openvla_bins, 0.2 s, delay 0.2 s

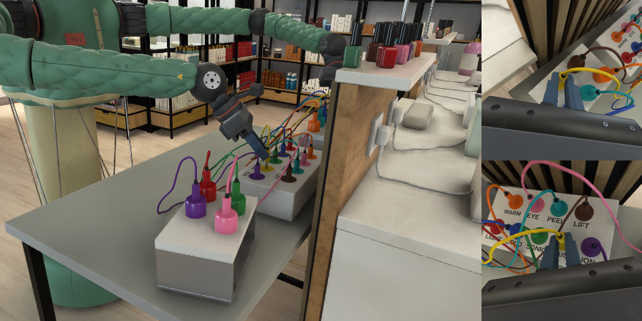R 54 -19 856, 62 74 27, -7 39 -92, 12. L 314 -173 1115, 6 95 -29, -99 2 -15, 12. Camera 425, 4 -92 -39

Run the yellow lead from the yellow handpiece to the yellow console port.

128 137 131 128 128 128 0 128 136 131 128 128 128 0
